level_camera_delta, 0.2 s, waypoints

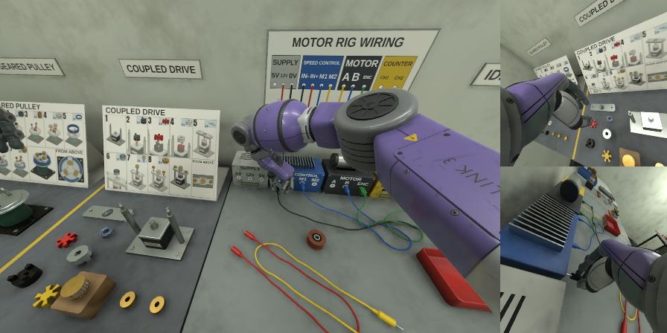R 94 392 407, 0 100 -1, 93 0 -37, 6, tips 13 35 125, 25 55 126, 6 56 125, -10 42 56. L -368 124 214, 0 100 0, 43 0 -90, 23, tips 15 -28 125, 24 -66 125, 6 -66 125, -10 -41 66. Base. Camera 442, 0 59 80, 100 0 0

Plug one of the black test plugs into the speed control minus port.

R500500500500500500494t503515495i498491497m500494497r500500501 L500500500500500500501t500500500i500500501m500500500r500500500 B500500500
